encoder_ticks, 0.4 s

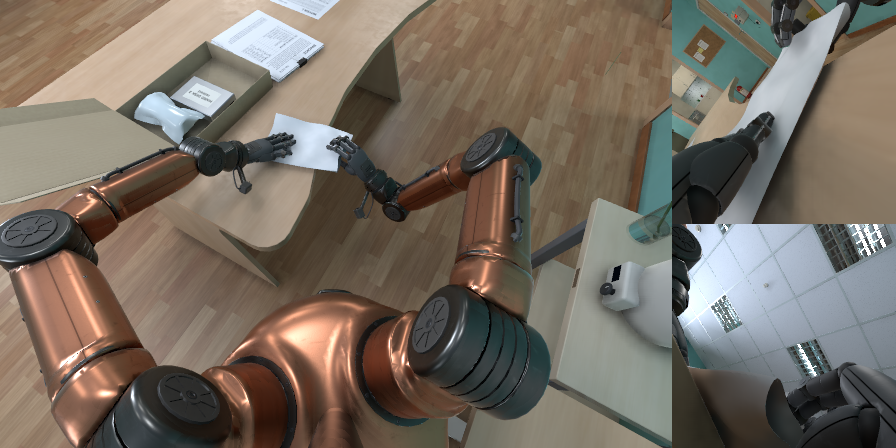R joints 40 81 12 90 -81 -89 -13, 542 -145 765, 80 56 -20, 13 18 98, 26, tips 13 19 105, 17 59 105, 3 58 105, -11 59 102. L joints 37 83 56 87 -82 23 -16, 576 13 722, 12 -18 -98, -52 83 -22, 26, tips 47 -87 63, 23 -121 81, 4 -130 85, -15 -122 82. Torso joints 32. Camera 40 -16 1400, 43 -12 -90, -26 -97 0
2502,2965,2183,3071,1125,1035,1902,26,13,19,105,17,59,105,3,58,105,-11,59,102,2466,2993,2681,3035,1120,2305,1864,26,47,-87,63,23,-121,81,4,-130,85,-15,-122,82,32

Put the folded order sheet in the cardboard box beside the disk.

2502,2965,2183,3071,1125,1035,1902,13,13,27,105,17,52,105,3,50,105,-11,50,102,2463,2993,2679,3031,1120,2309,1865,24,47,-87,63,23,-120,82,4,-126,88,-15,-122,81,32
